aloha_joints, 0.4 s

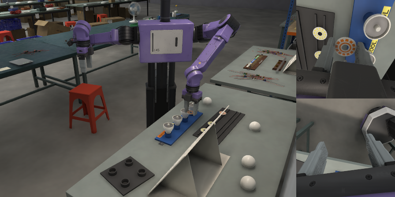R joints 119 111 83 126 -28 -146 -2, 310 -470 328, 0 0 -100, -97 24 0, 75. L joints 114 14 40 94 -47 -57 31, 493 86 125, -1 0 -100, -69 -73 0, 42. Torso joints 836. Base. Camera 1653 -230 770, -90 7 -43, 8 100 -1
[1.985, 0.237, 0.705, 1.646, -0.824, -0.994, 0.544, 0.45, 2.076, 1.945, 1.441, 2.203, -0.497, -2.546, -0.028, 0.79, 0.836, 0.000, 0.000, 0.000]

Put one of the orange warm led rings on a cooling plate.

[1.857, -0.025, 0.832, 1.230, -0.637, -1.201, 0.540, 0.39, 2.077, 1.946, 1.439, 2.203, -0.498, -2.545, -0.029, 0.79, 0.836, 0.000, 0.000, 0.000]
